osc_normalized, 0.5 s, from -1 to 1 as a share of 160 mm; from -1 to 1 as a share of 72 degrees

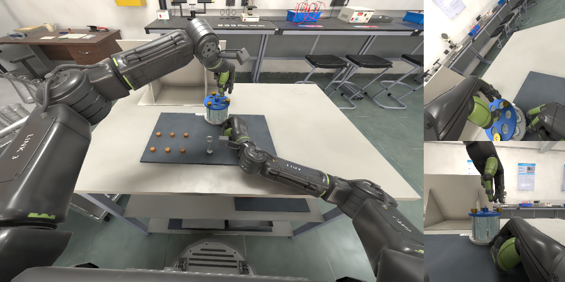R 547 -19 871, 61 54 -58, 78 -32 53, 0, tips 21 44 81, 17 48 125, 6 43 74, -10 41 66, -22 39 60. L 604 -25 991, 8 -4 -100, -87 48 -9, 21, tips 12 -28 122, 26 -62 128, 4 -65 125, -10 -41 64, -21 -39 58. Base. Head 2 48. Camera 95 5 1275, 67 3 -74, 4 -100 0

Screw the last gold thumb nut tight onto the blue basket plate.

[-0.002, 0.000, 0.001, 0.000, 0.000, 0.000, 0.99, 0.000, 0.000, 0.000, -0.002, 0.008, 0.000, 0.000, 0.000, 0.000, 0.000, 0.000, 0.000, 0.000, 0.000, 0.000, -0.004, -0.002, -0.035, -0.004, -0.001, -0.116, 0.56, 0.013, -0.005, 0.007, -0.013, -0.003, -0.008, 0.013, 0.009, 0.000, 0.000, 0.007, 0.010, 0.000, 0.000, 0.000, 0.000, 0.000, 0.000, 0.000, 0.000]
